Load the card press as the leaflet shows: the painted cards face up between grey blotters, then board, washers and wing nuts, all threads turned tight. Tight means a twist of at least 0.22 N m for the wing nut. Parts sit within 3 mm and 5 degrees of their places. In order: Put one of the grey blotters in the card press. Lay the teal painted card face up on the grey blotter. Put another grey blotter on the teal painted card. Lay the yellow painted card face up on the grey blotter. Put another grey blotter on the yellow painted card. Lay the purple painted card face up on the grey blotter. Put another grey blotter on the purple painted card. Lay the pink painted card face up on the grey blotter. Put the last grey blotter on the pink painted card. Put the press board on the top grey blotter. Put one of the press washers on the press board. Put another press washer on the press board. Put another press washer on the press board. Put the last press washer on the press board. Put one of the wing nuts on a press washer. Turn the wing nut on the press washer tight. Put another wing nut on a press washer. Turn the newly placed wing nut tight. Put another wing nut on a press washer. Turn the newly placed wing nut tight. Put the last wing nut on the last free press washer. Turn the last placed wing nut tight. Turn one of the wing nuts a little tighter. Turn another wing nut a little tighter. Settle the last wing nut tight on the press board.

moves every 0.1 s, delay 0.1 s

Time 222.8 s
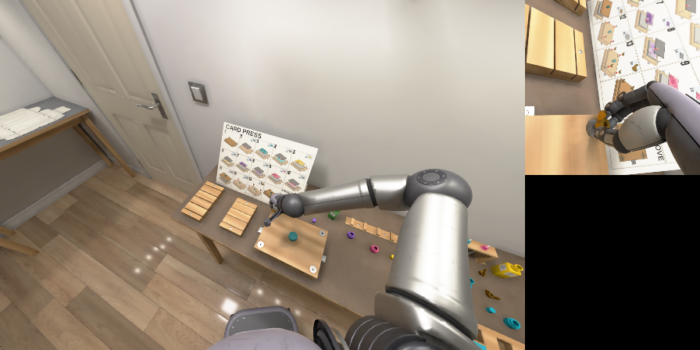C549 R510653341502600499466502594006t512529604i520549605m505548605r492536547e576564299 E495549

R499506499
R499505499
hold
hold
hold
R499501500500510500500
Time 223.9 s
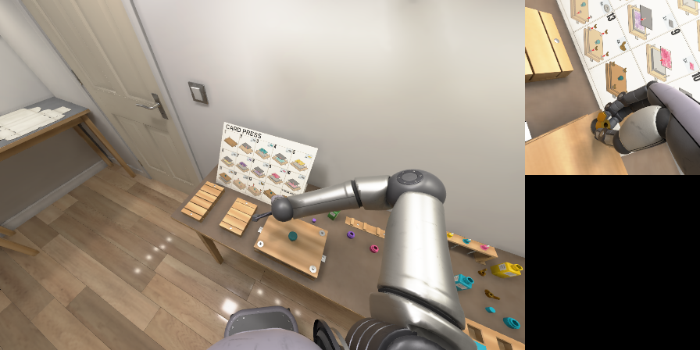C549 R510655341501600498510502600006t511529604i520548604m505548605r492536547e571568303 E495549

R499500501500582499500t501504499i500499499m500499499e453527518
R499499501501583499500t501500500i500502500m500501500
R499498501502583499500t501499500i500503500m500502500
R499496500502583499500t503499500i500504501m500503500e458516509
R500495499501583498500i500502500e461507507
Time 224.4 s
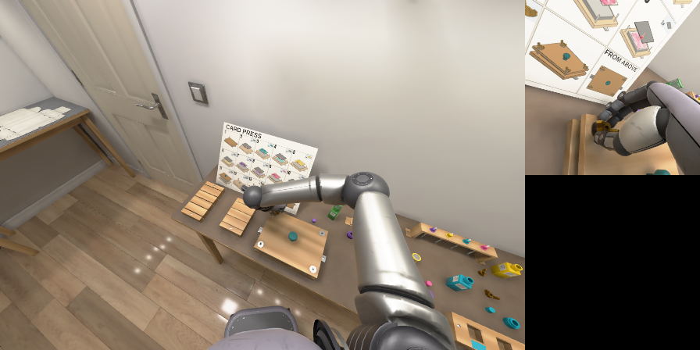C549 R510655342499600498593502538012t510525605i519549604m505550605r492536547e554577310 E495549

R501494499501583498500i500501500e466498505
R501495499501583498500
R500496499501583499500
R500497498500582499500
R500498497500582500500t502502499m499497499
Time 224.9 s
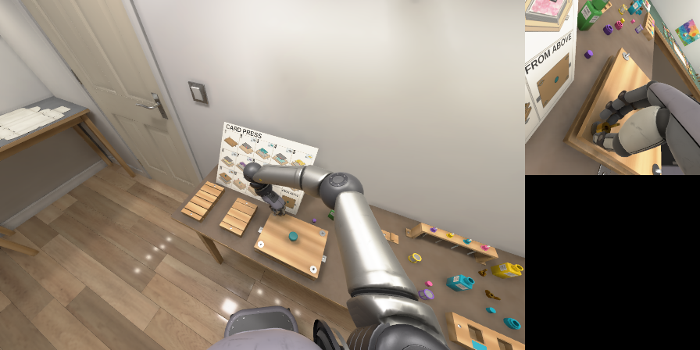C549 R511653342500600501575501434015t510524604i519551604m505554605r492536547e542580311 E495549

R500499497500582500500
R499499496500583500500m499495498
R499499497500583500500
R498499497499583500500m500495498
R498499498499581500500t499499500m500495498
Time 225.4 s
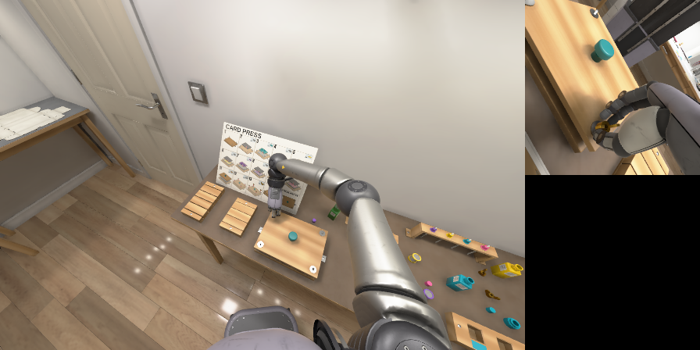C549 R511654341500600501475501403013t512526604i519551604m505553605r492536547e552584309 E495549

R498498498499578501500
R498498498500567501500m500495498
R498498499500553501500m500495498
R498498499500534501500
Rm500494498
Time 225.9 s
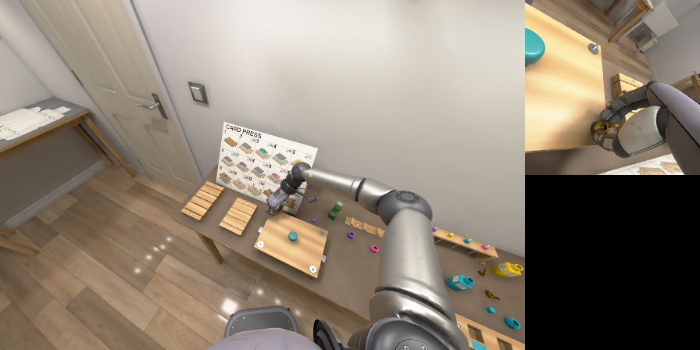C549 R511653340500600500408500462014t511525604i519551604m505552605r492536547e574583301 E495549

hold
R499499500501502500500m499495498
hold
hold
hold
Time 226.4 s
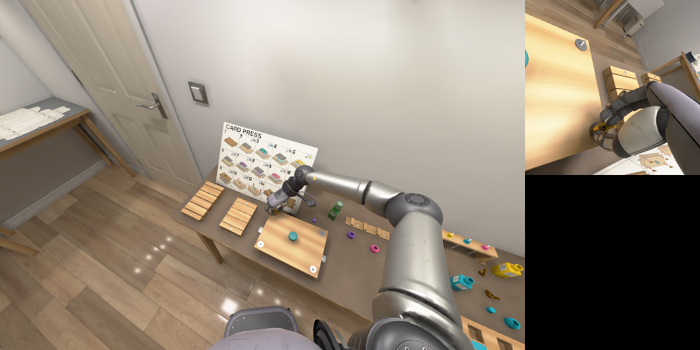C549 R510653340499600499404499472013t511525604i519551604m505551605r492536547e577582298 E495549

R500497501501490499500t500498500i500502500m500498498
R500494501501478499500
R500490501501460499500
R500488501501444500500m499498499
R500489501500432500500
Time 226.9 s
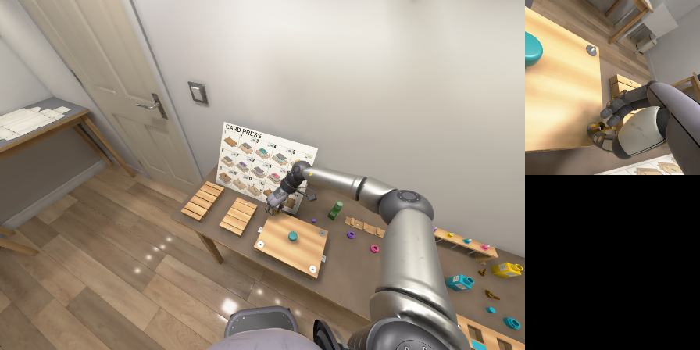C549 R511652341500600500413500450016t511523604i519553604m505551604r492536547e574582300 E495549

R500491500500425500500m500501500
R499493500500421499500t501500501i500501501m501504502r500499503
R499496500500419499500i500502501m501505502r500498505
R499497501499419499500r500498506
R499498501499418499500i500501500m500502500r500499505
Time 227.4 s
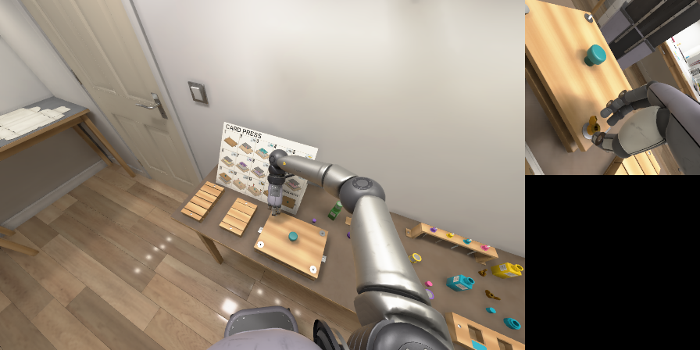C549 R511649341499600501496501400018t512523604i520554605m505554605r492535551e554581309 E495549

R499498501500419499500
R499498501500419499500i500501500r500500502e482478504
R498499501500419499500
R498499500500419499500
R498499500500419499500
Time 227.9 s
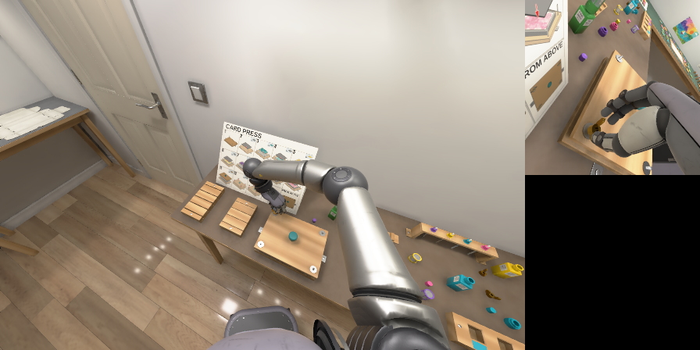C549 R511648342499600501586501450019t512523605i520555605m505555605r492534555e543575311 E495549

R498499499499419499500
R498499498499419499500
R497499498499419499500e531474492
R497499497500419499500
R497499497500419500500
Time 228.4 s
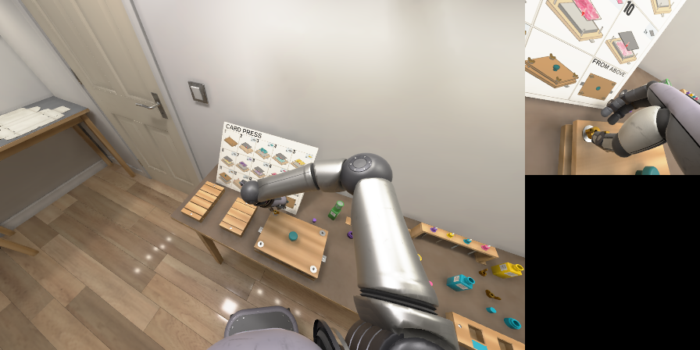C549 R510648342500600500585500553019t512523605i520555605m505555605r492534555e549564310 E495549

R498499496500419500500
R498499496500419500500e548482478
R498499495500419500500e546485476
R498499495500419500500e540484476
R499499496500419500500
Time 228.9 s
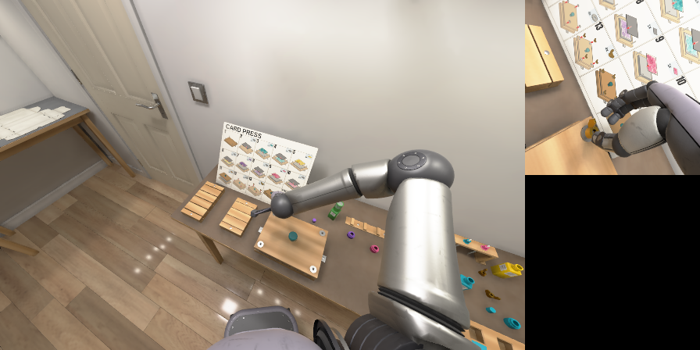C549 R509649341500600500493500600019t512523605i520556605m505555605r492534555e565557304 E495549

R500499497500419500500
R501498498501419500500
R501498498500419500500t501501500
R502498498500419500500t501505499i500498500m500498500
R502498498499419500500t500502500
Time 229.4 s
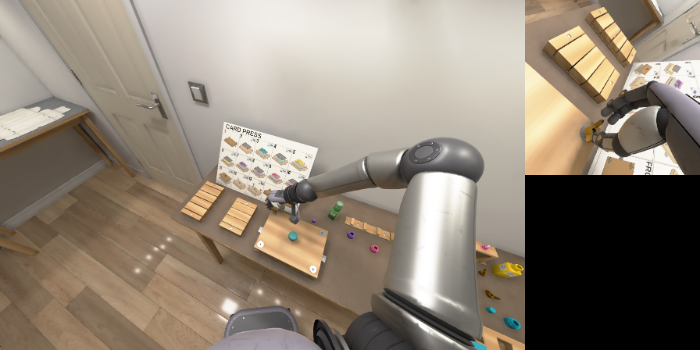C549 R509649341500600501408500540019t512524605i520555605m505555605r492534555e566548300 E495549

R503499497498419500500t500504499
R503500497498421499500t500499500e459525521
R502502498498429499500
R500503498499442499500
R499503498499462500500
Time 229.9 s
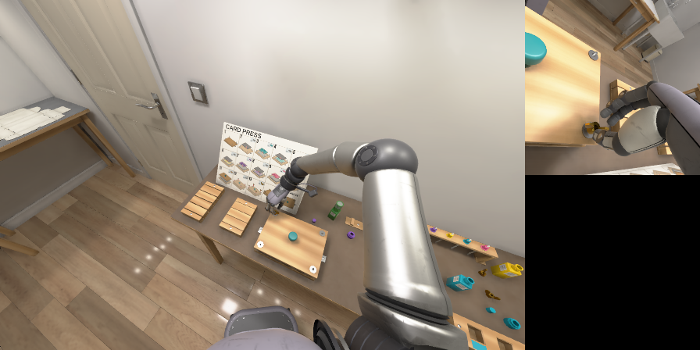C549 R511649341500600501419500441015t513526604i520554605m505553605r492534555e551554307 E495549

hold
R500500499500492500500
hold
hold
R499499499
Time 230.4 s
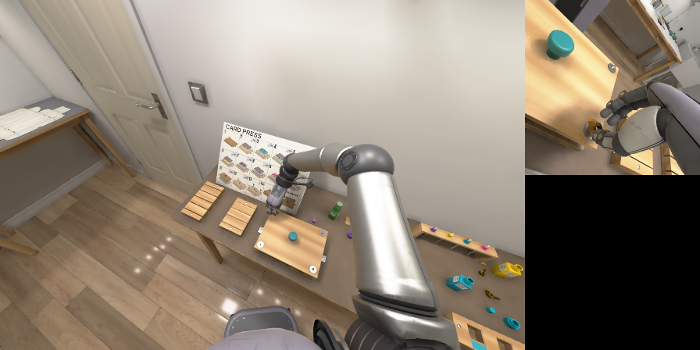C549 R511650341500600500436500423016t513525604i520554605m505553605r492534555e546558310 E495549

R499500499
R499504499500502500500
R499509499500506500500
R499510498500517500500
R499507498500531500500
R498503498500549500500
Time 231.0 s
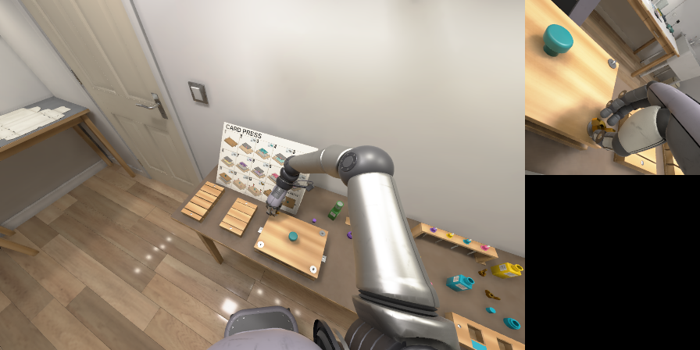C549 R511653340500600500430500429016t513525604i520554605m505553605r492534555e546559310 E495549

R498500499500564500500
R498499499500574500500
R498499499500578500500
R498499500500580500500
R498500500500580500500
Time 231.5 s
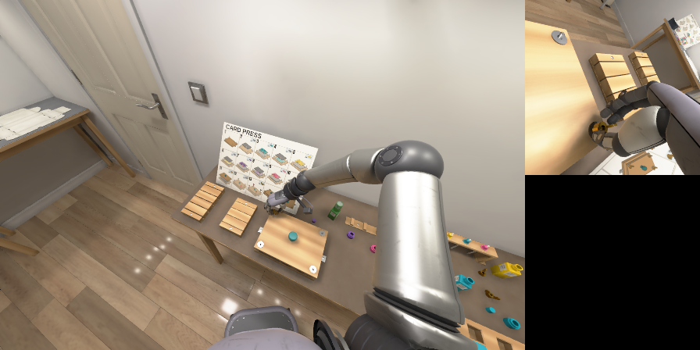C549 R510653341500600500400500508017t512525604i520554605m505554605r492534555e559553305 E495549

R499500500500580500500e542522485
R500500500500580499500
R501499500500580499500
R501499501500580499500t503503500
R500499501501580499500e473527519
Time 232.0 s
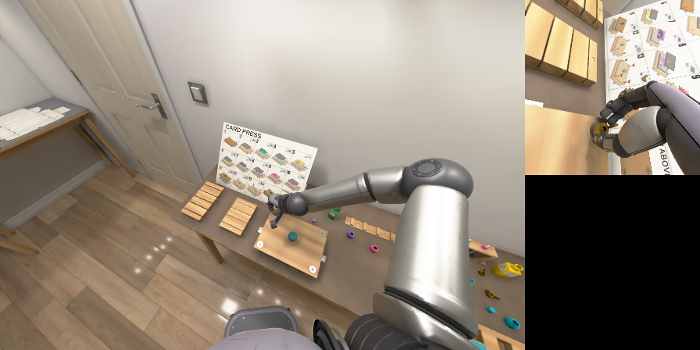C549 R509654341500600499460501591017t511524604i520554605m505554605r492534555e572559300 E495549

R500499501501580499500
R500499501502580499500t503502500
R500499501501580499500e454525519
R500499501501580499500
R499499500501580499500m500498500
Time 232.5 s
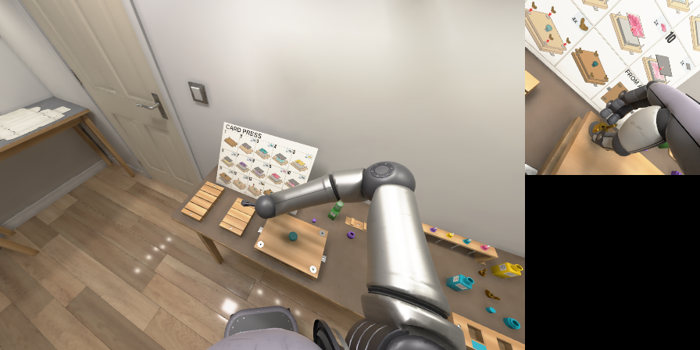C549 R510653342499600500561501579017t512524605i520554605m505554605r492534555e560567308 E495549

R499499500500580499500
R499500500500580499500t502503500
R500500500500581499500e471521503
R500500499500581499500t503503500m500499499e474513502
R500500499500581500500
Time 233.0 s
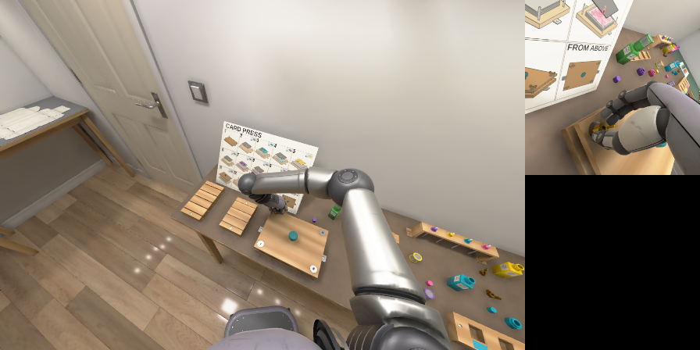C549 R511653342500600500599500484016t512525605i520554605m505554606r492534555e546577311 E495549

R500500499501580500500t503503499
R500500499501580500500
R500500499500580500500
R500500498500581500500t502501499
R500500498500581500500
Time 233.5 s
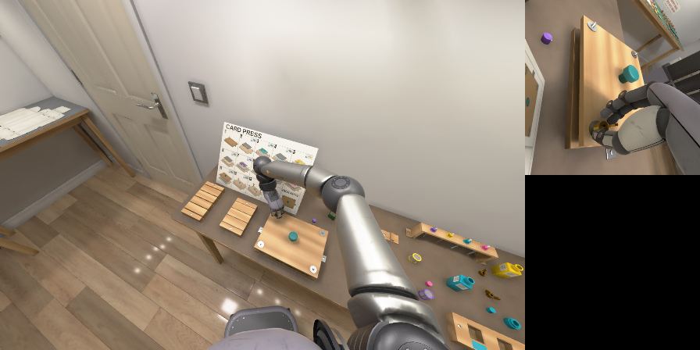C549 R511654341500600500534501406015t513526604i520554605m505554605r492534555e544582311 E495549

R500499498500581500500t501500500
R499499498500580500500m500498499
R499499498500578500500t501500500
R498499498500575501500
R498499499500564501500m500498500
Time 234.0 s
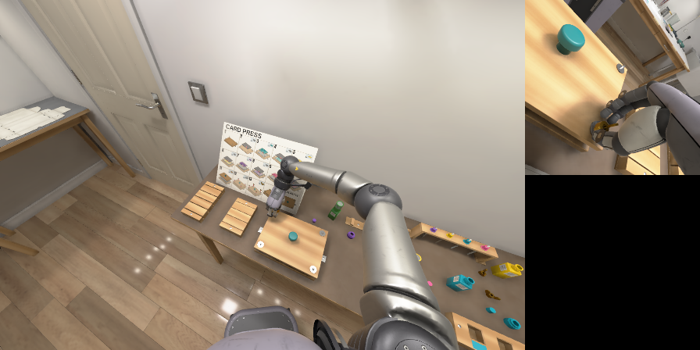C549 R511654340501600501434501425016t513526604i520554605m506554605r492534555e562584306 E495549

R498499499500551501500
R498499499500532501500t501500500
Rm499497499
hold
hold
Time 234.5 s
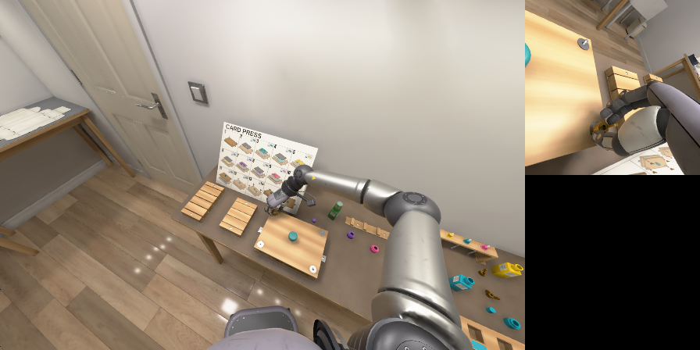C549 R510654340500600500404500470016t513525604i520554605m505554605r492534555e576582299 E495549

Rt500501500
hold
hold
hold
Rm500498499
R500500500
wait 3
R500497500500490500500t500499500i500502500m500500499
R500494500500478500500t500498501
R500490500500460500500t500498500m500501500
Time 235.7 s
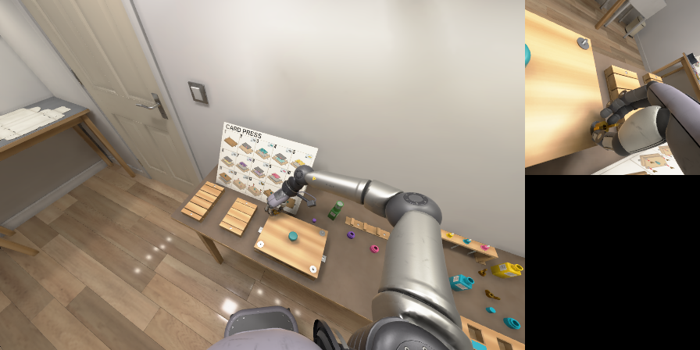C549 R511654340500600500405500470016t513525604i520554605m505554605r492534555e576582299 E495549

R500488500500445500500
R500488500500433500500
R500490501500425500500
R500493501500421500500
R499495501500419499500
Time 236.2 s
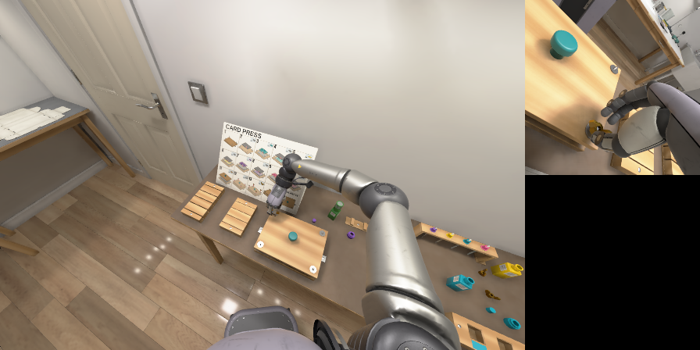C549 R511650341500600501447500415020t513523604i520555605m505555605r492534555e562582306 E495549

R499496501500418499500
R499497501500418499500
R498498501500418499500
R498499501500418499500e481476504
R498499501500418499500
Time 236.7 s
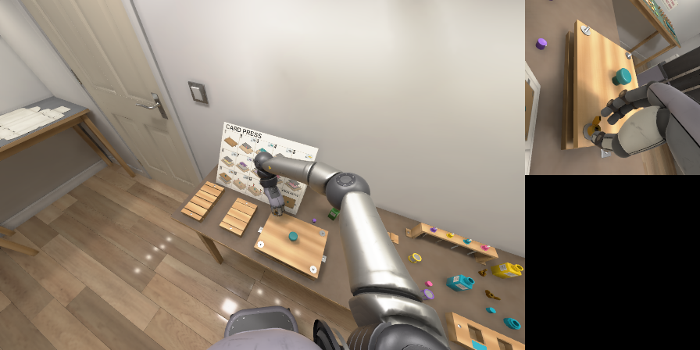C549 R511649341499600501550501414020t513523604i520556605m505555605r492534555e545579311 E495549

R498499500500418499500
R498499499499418499500
R498499499499418499500
R498499499499418499500
R497499498500418499500
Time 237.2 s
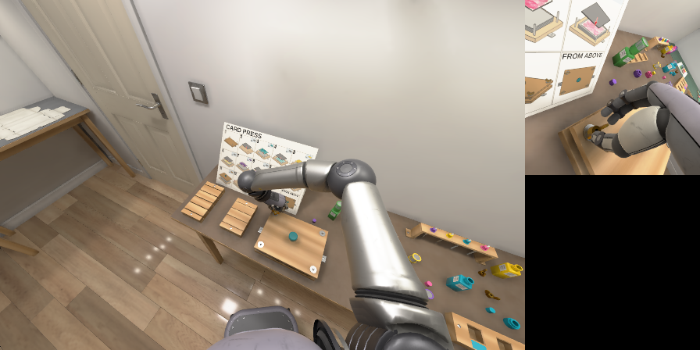C549 R511650342500600501600500506020t513523604i520556605m505555605r492534555e545568311 E495549

R497499497500419499500e538474488
R497499496500419500500
R498499496499419500500
R498499496500418500500
R499499495500418500500e546484476
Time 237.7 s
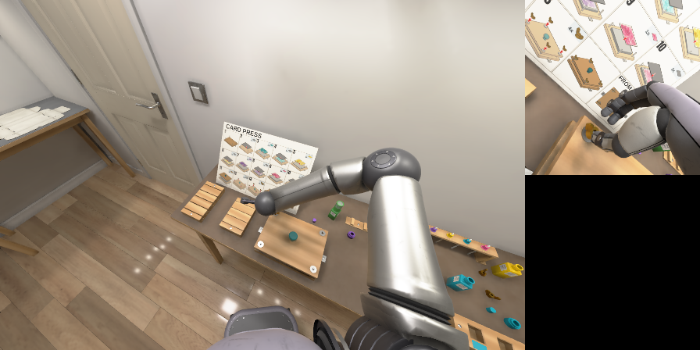C549 R510649342500600500541500591020t513523604i520556605m505555605r492534555e558558307 E495549

R499499495500418500500e536484478
R499499496500418500500
R500499497501418500500
R500499498501418500500
R501498498500418500500
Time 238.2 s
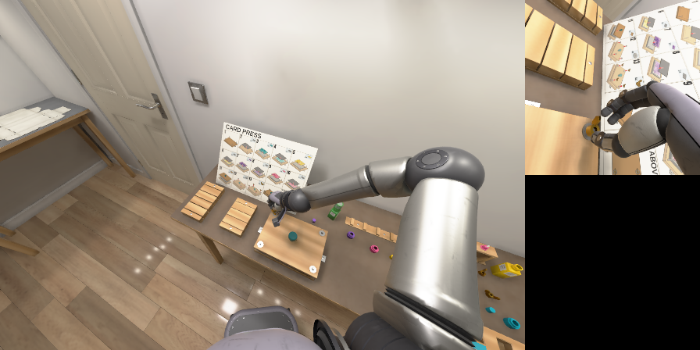C549 R509650341500600500438500578020t513523604i520556605m505555605r492534555e569551300 E495549

R502498497499418500500t500505499i500498499m500498499
R503498497499418500500t500502500i500498500m500499500
R503499497498418499500t500505499i500498500m500498500e461522521
R503500498499420499500t501509498i500496499m500496499r500500498
R502502498499429499500t500498500i500501500m500501500r500500501
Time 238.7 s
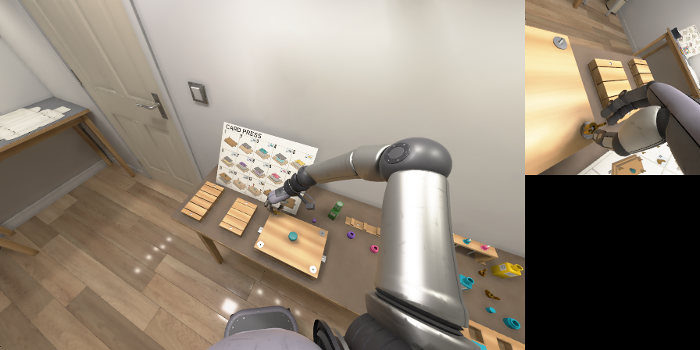C549 R510649341500600502402500480015t513526604i520554605m505554605r492534555e558551305 E495549

R500503498499442499500t500496501i500501501m500501501r500500501
R500503498499462500500
R499501499499479500500
R499500499
hold
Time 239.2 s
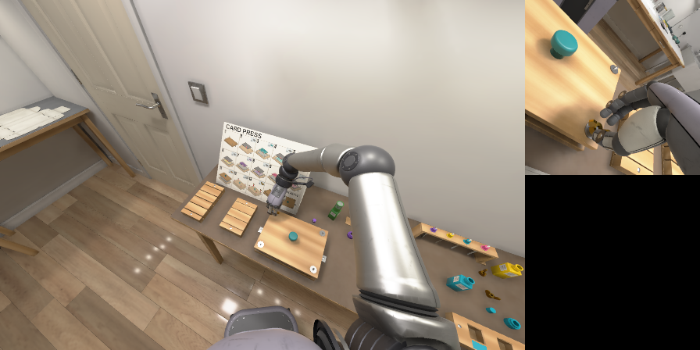C549 R511650341500600501441500420016t513525604i520554606m505554605r492534556e546559310 E495549

hold
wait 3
R500505499500502500500
R500509499500506500500
R499510498500518500500
R499507498500531500500
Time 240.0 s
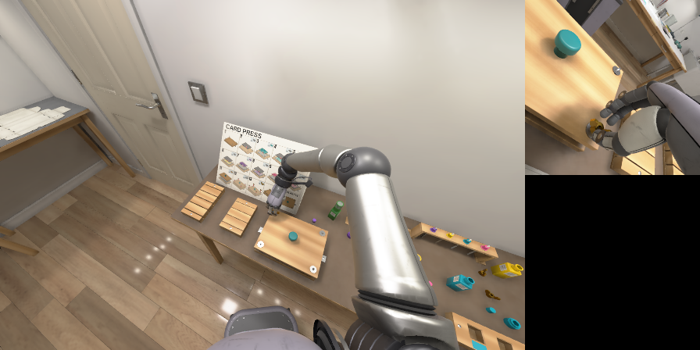C549 R511652341500600500441500419016t513525604i520554606m505554605r492534556e546561310 E495549

R498504498500549500500
R498501498500564500500e535476486
R498499499500574500500
R498498499500579500500
R498499500500581500500
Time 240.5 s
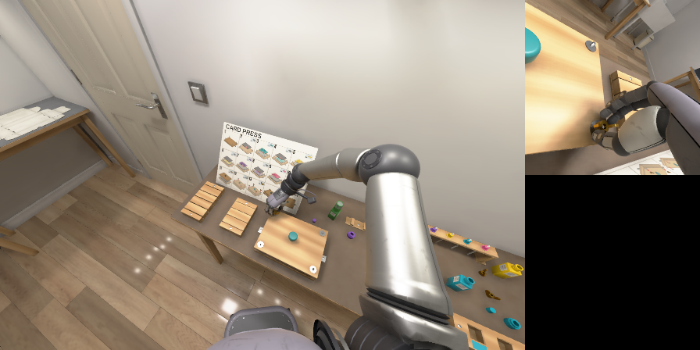C549 R510654340500600500405500469016t513525604i520554606m505554606r492534556e556556307 E495549

R498499500500581500500m500499499
R499500501500581499500t500501500
R499500500500581499500
R500499500500581499500
R501499501501581499500t502503500e497531509
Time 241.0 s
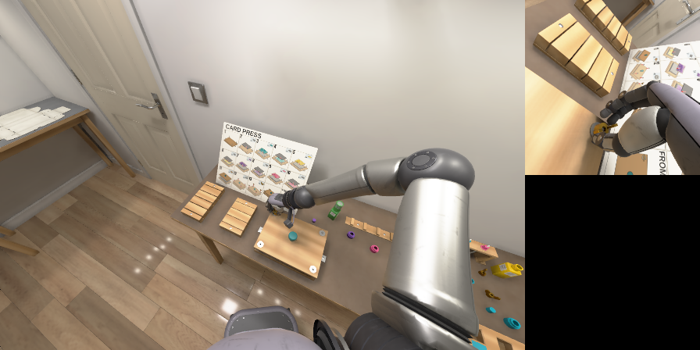C549 R509654341499600500428500570018t511523605i520554606m505554605r492534556e569555301 E495549

R501499502501581499500
R501499502501581499500m500498500
R500499502501581499500e456524522
R501499501501581499500t502502499
R500499501501581499500t502503499m499498499
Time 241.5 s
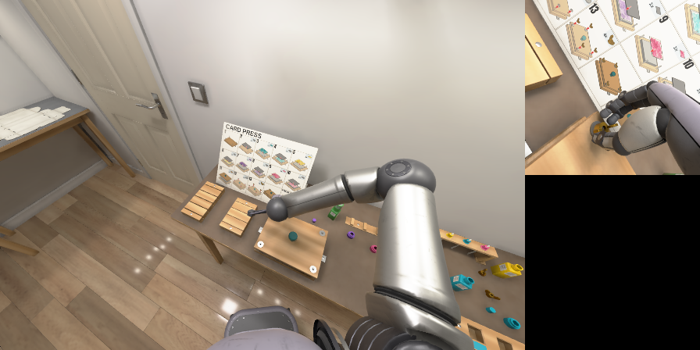C549 R510654342499600499528501596017t512524605i520554606m506554606r492534556e563564306 E495549

R500499500501581499500t503503499
R500499500501581499500t503504499
R500499500500581499500e469530505
R501499499500581499500e474526503
R501499499500581499500e476519502
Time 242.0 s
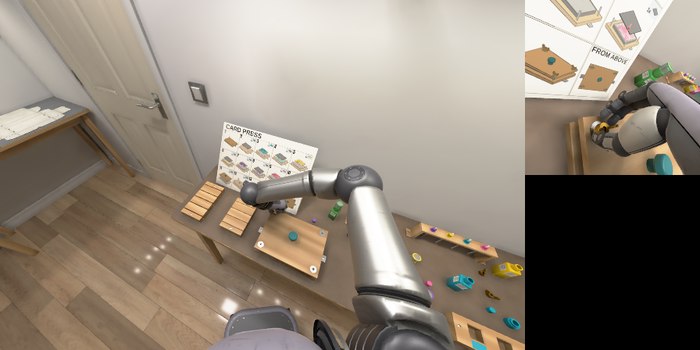C549 R511654342499600500598501520016t512525604i520554606m505553605r492534556e548574311 E495549

R501499499500581500500
R500499499500581500500m501500500
R500499499500581500500
R501500498500581500500
R501500498500581500500
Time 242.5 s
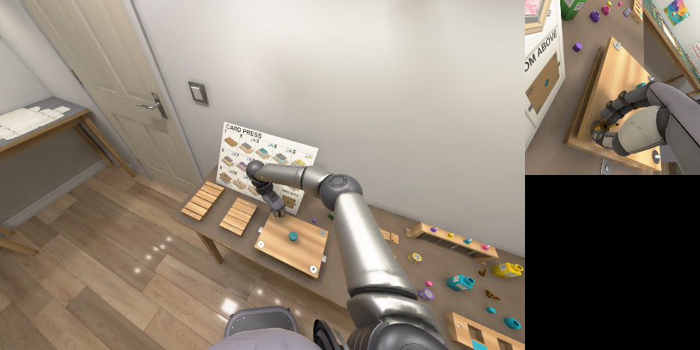C549 R511654341500600500563501423016t513526604i520554606m506554605r492534556e543582311 E495549

R500500497500581500500t502502500
R500500497500582500500
R499499497500581500500t502501500m499498499
R499499498500580500500
R498499498499576500500t502500500
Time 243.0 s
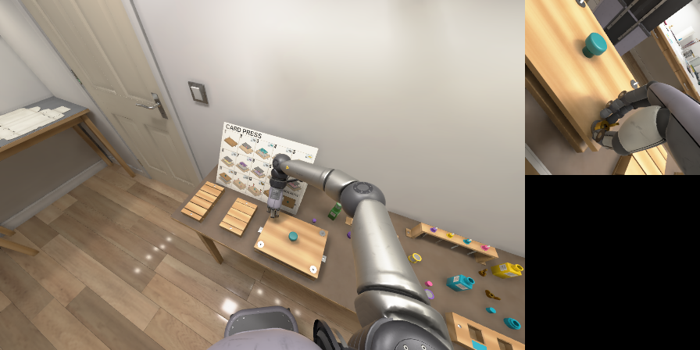C549 R511654341500600501461501408015t513526604i520554606m506554605r492534556e557585307 E495549

R498499498500565501500m500497500e552498473
R498499498500551501500t501500501
R498499498500532501500
R498499499500517501500
Rt500500499
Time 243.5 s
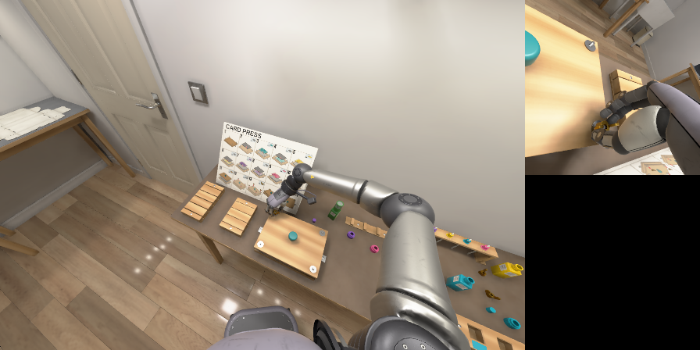C549 R511654340500600500406500466016t514526605i520554606m506554606r492534556e576584299 E495549

hold
Rm499498499
hold
R500499499501498500500t500499500i500502500m499500499
R500497500501490500500t500498500m500501499
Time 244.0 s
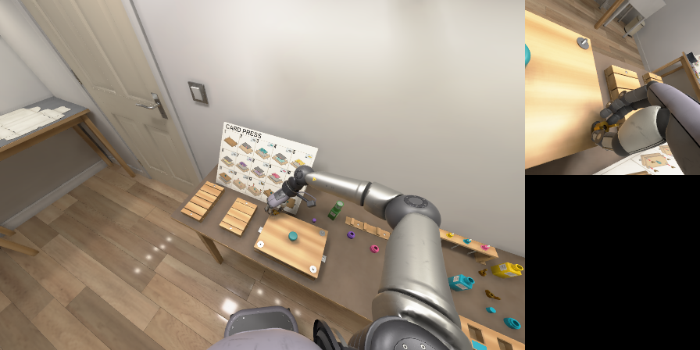C549 R510654340500600500404500471016t513525604i520554606m505553605r492534556e577583298 E495549

R500494500501479500500
R500490500500461499500
R500488500500446499500t499500500m500501500
R500488501500433499500
R499490501500425500500
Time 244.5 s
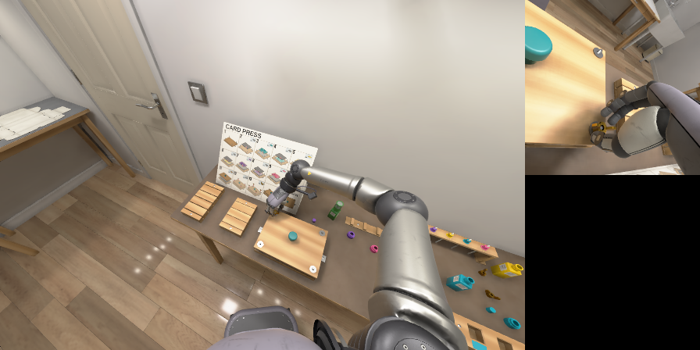C549 R511652340500600501419501442020t513523604i520556606m505555605r492534556e571583302 E495549

R499493501499420500500
R500495501499419500500
R500497501499418499500
R499498501500418499500
R498498501500418499500e471480506
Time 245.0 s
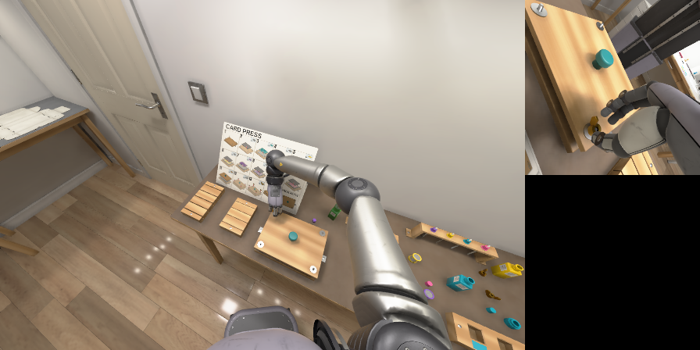C549 R511650341499600501508501400020t512523604i520556606m505555605r492534556e550582310 E495549

R498498501500418499500
R498499501500418499500
R498499500500418499500
R498499500499418499500
R498499499499418499500
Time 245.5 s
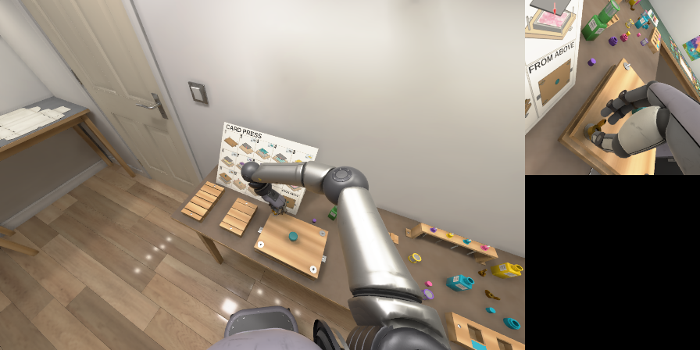C549 R511650342499600501593501462020t512523604i520556606m505555605r492534556e543574311 E495549

R498499498499419499500
R497499498500419499500
R497499497500419500500e539475488
R497499496500418500500
R498499496499418500500
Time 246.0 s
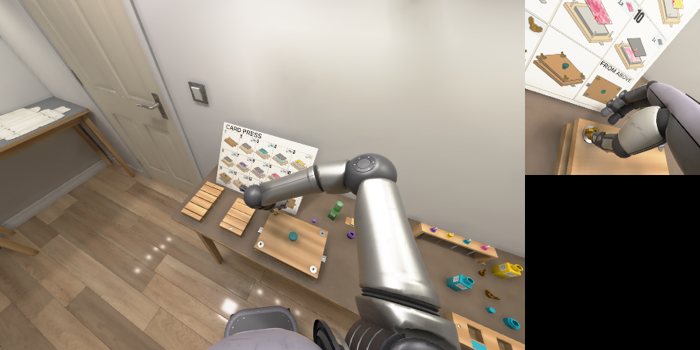C549 R510650342500600501576500565020t512523604i520556606m505555605r492534556e552563309 E495549

R498499495500418499500
R498499495500418499500e545484476
R498499495500418500500
R499499496500418500500
R500499497500418501500
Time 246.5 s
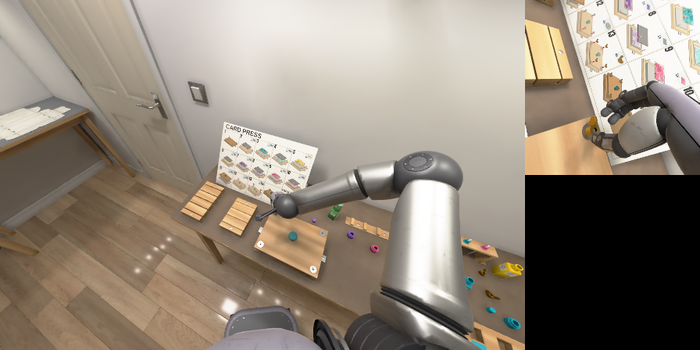C549 R510650341500600500477500597020t512523604i520556606m505555605r492534556e569556302 E495549

R501499498500418501500
R501498498500418501500t500502500i500498499m500498500
R502498498500418500500t501504499i500496499m500499500
R503498497499418499500t500502500i500499500m500499500
R503499497499418499500t500503500i500498500m500499500e459520521
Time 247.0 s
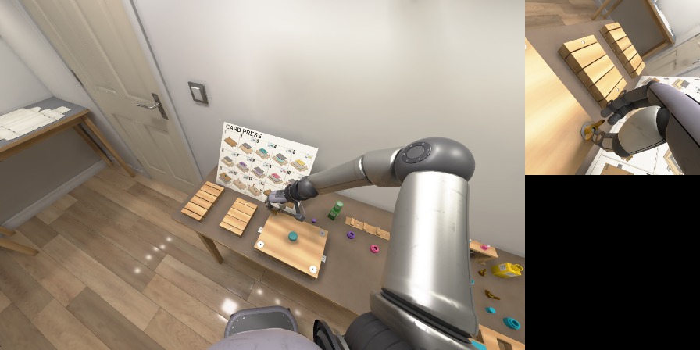C549 R510650341500600501403499524017t513525604i520554605m505554605r492534556e563548302 E495549

R503499498499420499500t501507498i500496499m500497499r500500498
R501501498498429499500t500499500i500501500m500500501r500499500
R500503499498442499500
R500503498499462499500r500500501
Rt500498501i500501500
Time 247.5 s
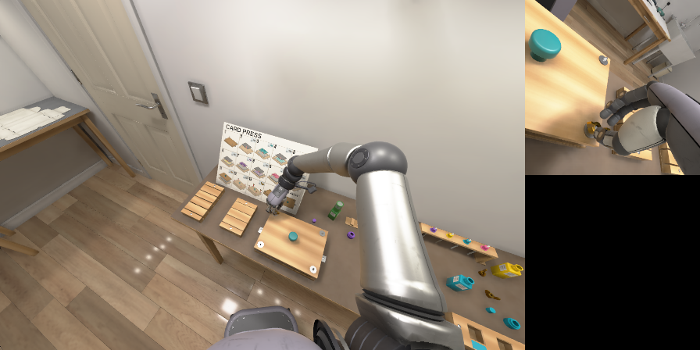C549 R511650341500600501428501430014t513527604i520553605m505554605r492533555e548557309 E495549

R500500498500492500500
hold
R499500499
hold
hold
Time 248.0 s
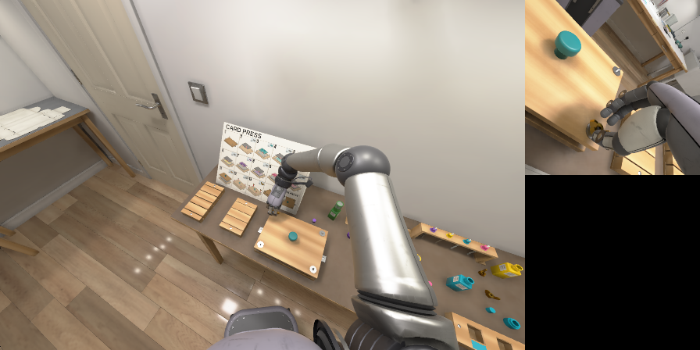C549 R511651340500600500442500419016t513525605i520554605m505554606r492534556e545560310 E495549

R499504499500502500500
R499509499500506500500
R499510499500518500500
R499507499500531500500
R499503498500550500500
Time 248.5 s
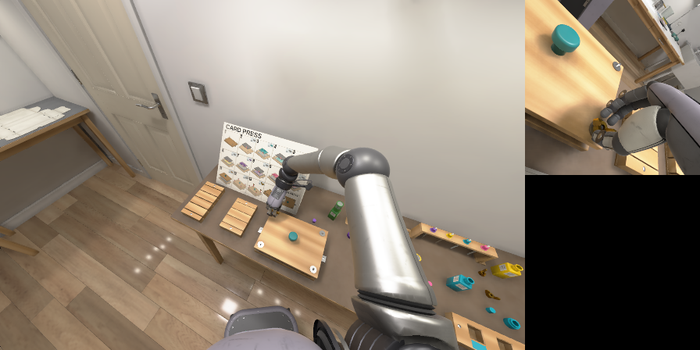C549 R511654340500600500434500424016t513525605i520554605m505554606r492534556e545561310 E495549

R498500498500564500500e536476486
R498500498500575500500
R497499499500579500500
R498499500500581500500m500499499
R498499501501581500500
